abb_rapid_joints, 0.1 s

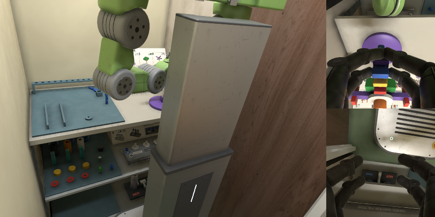R joints -4 -12 -11 85 155 88 58, 215 -186 610, -21 0 -98, -17 99 3, 50, tips 18 -33 147, 18 33 147, -18 33 147, -18 -33 147. L joints -68 -10 79 53 104 147 90, 309 -201 1058, 30 -3 -95, 4 100 -2, 0, tips 19 9 141, 18 -2 139, -18 -18 145, -18 18 145. Torso joints 779. Base. Camera -535 403 1469, 74 -46 -49, -46 -88 13
T_ROB_R: MoveAbsJ [-3.9,-11.5,-11.4,84.9,154.9,88.0,57.9], vmax, fine, tool0;
T_ROB_R: g_MoveTo 49.9;
T_ROB_R: Set_thumb [18.1,-32.7,146.7];
T_ROB_R: Set_index [18.4,33.2,146.7];
T_ROB_R: Set_middle [-18.4,33.2,146.6];
T_ROB_R: Set_ring [-18.4,-33.0,146.8];
T_ROB_L: MoveAbsJ [-68.5,-10.3,78.6,53.0,104.2,146.8,89.7], vmax, fine, tool0;
T_ROB_L: g_MoveTo 0.0;
T_ROB_L: Set_thumb [18.5,8.7,140.8];
T_ROB_L: Set_index [18.4,-2.0,138.6];
T_ROB_L: Set_middle [-18.4,-17.7,145.4];
T_ROB_L: Set_ring [-18.4,17.9,145.3];
Set_torso [778.6];
Set_base [0.0,0.0,0.0];

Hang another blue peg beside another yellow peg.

T_ROB_R: g_MoveTo 50.2;
T_ROB_R: Set_index [18.4,32.9,146.6];
T_ROB_R: Set_middle [-18.4,33.0,146.6];
T_ROB_R: Set_ring [-18.4,-33.9,146.5];
T_ROB_L: MoveAbsJ [-68.4,-10.4,77.9,53.7,104.6,146.4,90.1], vmax, fine, tool0;
T_ROB_L: g_MoveTo 6.4;
T_ROB_L: Set_thumb [18.5,17.2,144.3];
T_ROB_L: Set_index [18.4,-13.5,143.7];
T_ROB_L: Set_middle [-18.4,-10.7,142.9];
T_ROB_L: Set_ring [-18.4,10.9,142.8];
Set_base [-0.1,0.1,0.0];
